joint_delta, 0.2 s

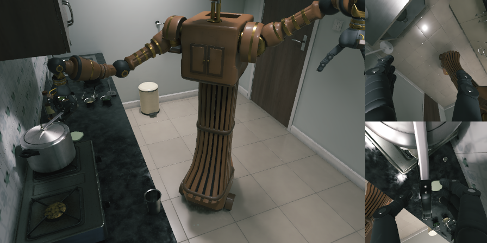R joints 56 33 54 12 -111 52, 635 -587 315, -1 -12 -99, 25 -96 12, 57, tips 0 -38 145, 23 36 147, 0 37 146, -23 37 147. L joints 1 126 79 -54 98 -99, 425 601 627, 0 0 -100, 0 -100 0, 126, tips 0 76 145, 23 -74 147, 0 -74 147, -23 -74 147. Torso joints 870. Camera 1448 438 983, -76 -34 -55, -41 91 -1

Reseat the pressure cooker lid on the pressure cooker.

R486497542485501505501t500499500i500500500m500500500r500500500 L500500500500500500500
